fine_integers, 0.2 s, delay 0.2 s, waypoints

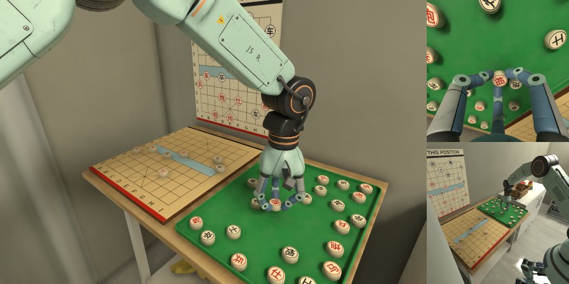R 483 -286 44, 0 0 -100, 7 100 0, 25, tips 0 -17 147, 19 12 146, -19 11 146. Base. Camera 36 -404 413, 76 49 -43, 52 -85 -4
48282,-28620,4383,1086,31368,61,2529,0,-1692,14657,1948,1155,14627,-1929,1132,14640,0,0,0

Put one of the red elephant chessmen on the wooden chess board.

48275,-28420,4850,1499,31359,66,1130,0,-1248,14464,1413,866,14400,-1387,775,14402,0,0,0
